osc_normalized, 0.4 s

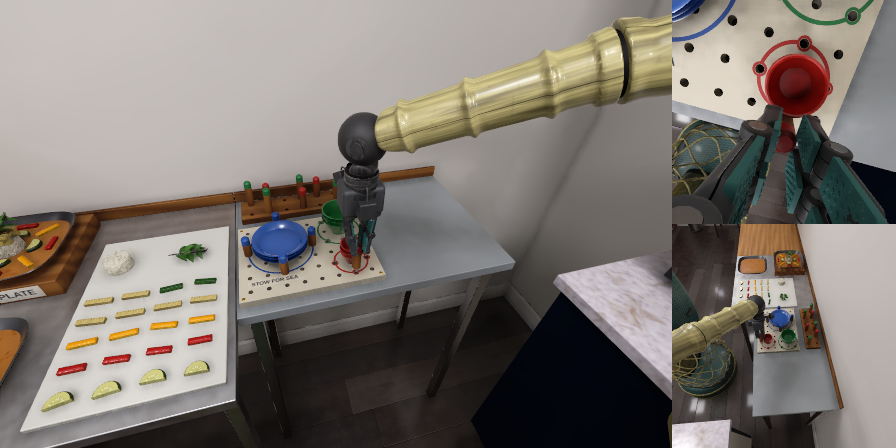R 630 -88 96, 0 0 -100, 17 -98 0, 15. Base. Head -4 39. Camera 136 -7 549, 77 -5 -63, -7 -100 0

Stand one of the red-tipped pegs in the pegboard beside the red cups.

[0.005, -0.003, -0.058, 0.000, 0.000, 0.000, 1.00, 0.000, 0.000, 0.000, 0.000, 0.000]
